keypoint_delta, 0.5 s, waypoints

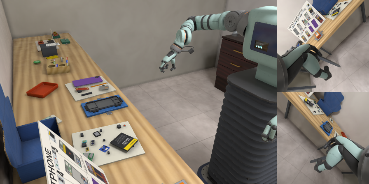R 155 483 1093, 0 100 1, -89 0 -45, 25, tips 13 13 91, 14 64 92, 5 37 62. L 431 484 546, 0 100 0, 89 0 45, 24, tips 13 -14 90, 14 -64 92, 5 -37 62. Base. Camera 585, 0 49 87, 100 1 0

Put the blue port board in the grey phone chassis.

R497502501505500502497500498t500500500i500500501m500500500 L498500501504500501496500497t500501500i500500501m500501500 B567449500
